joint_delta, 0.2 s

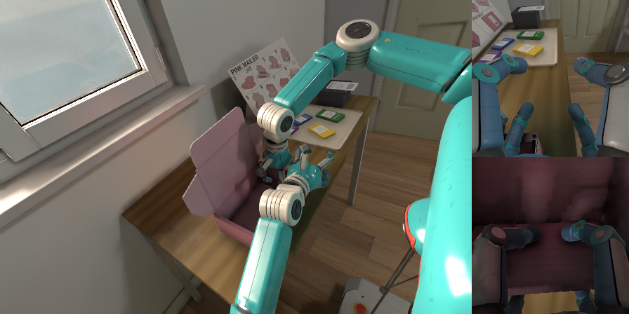R joints 108 39 -96 96 100 -71 120, 482 -79 772, 7 -2 -100, 72 -69 6, 34, tips 0 -24 122, 25 0 121, 0 24 122, -24 0 122. L joints 52 25 -49 115 70 -37 118, 379 -118 846, 3 -98 -20, -75 -16 64, 64, tips 0 40 123, 39 0 123, 0 -37 124, -39 0 123. Torso joints 259. Base. Camera 205 341 1273, 57 -55 -61, -78 -59 -20

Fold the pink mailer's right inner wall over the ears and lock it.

R501499500498501498498482t500519491i473500485m501472484r528498484 L494498499489517497516537i500500500m500462493r500500500 T499
